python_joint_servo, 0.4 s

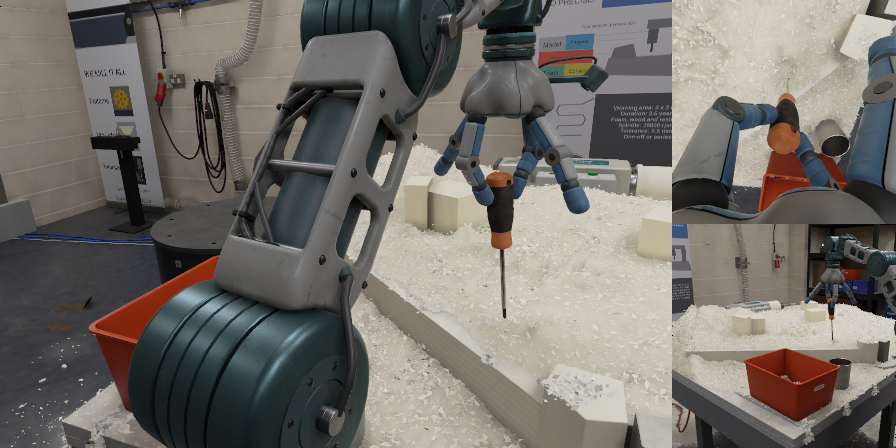R joints 77 -21 31 51 2 98 -157, 347 -528 1109, 0 0 -100, -17 99 0, 29, tips 0 -23 158, 112 0 148, 0 25 158, -117 0 145. Torso joints 576. Camera -166 -138 1274, 91 -29 -31, -32 -95 -5
arm.servo_j([1.340, -0.368, 0.534, 0.898, 0.027, 1.711, -2.737])
arm.gripper.move(0.029)
arm.move_thumb(0.000, -0.023, 0.158)
arm.move_index(0.112, 0.000, 0.148)
arm.move_middle(0.000, 0.025, 0.158)
arm.move_ring(-0.117, 0.000, 0.145)
torso.move(0.576)

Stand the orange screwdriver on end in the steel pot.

arm.servo_j([1.349, -0.397, 0.487, 0.963, 0.029, 1.691, -2.718])
arm.gripper.move(0.013)
arm.move_thumb(0.000, -0.016, 0.155)
arm.move_index(0.108, 0.000, 0.150)
arm.move_middle(0.000, 0.014, 0.153)
arm.move_ring(-0.115, 0.000, 0.145)
